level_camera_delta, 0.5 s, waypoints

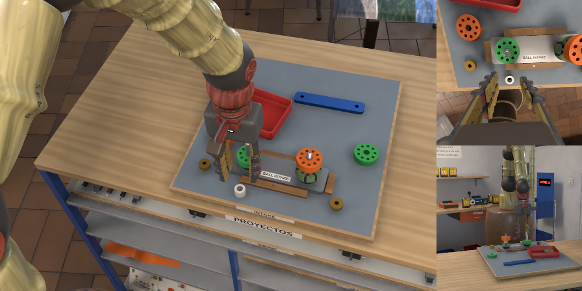R -32 782 564, 0 100 0, 94 0 -33, 44. Camera 868, -7 78 62, 100 9 0

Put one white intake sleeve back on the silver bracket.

R497521490500500500493
